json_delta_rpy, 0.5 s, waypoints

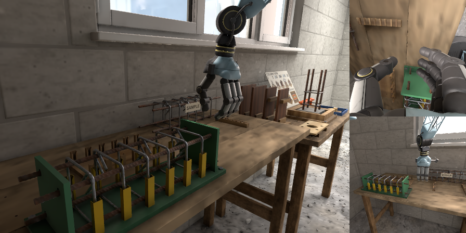R 497 -374 140, 13 -1 -99, -98 13 -13, 50, tips 0 -37 176, 30 36 178, 0 36 178, -30 36 178. Camera 132 344 318, 58 -78 -25, -80 -60 2

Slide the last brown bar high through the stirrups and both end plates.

{"arm": {"position": {"x": -46.6, "y": -47.1, "z": 57.9}, "rotation": {"roll": 0.9, "pitch": 7.0, "yaw": 0.0}, "grip": 0.53, "thumb": {"thumb_x": 0.0, "thumb_y": -15.4, "thumb_z": 0.0}, "index": {"index_x": 0.0, "index_y": 14.4, "index_z": 0.0}, "middle": {"middle_x": 0.0, "middle_y": 15.4, "middle_z": 0.0}, "ring": {"ring_x": 0.0, "ring_y": 15.4, "ring_z": 0.0}}}
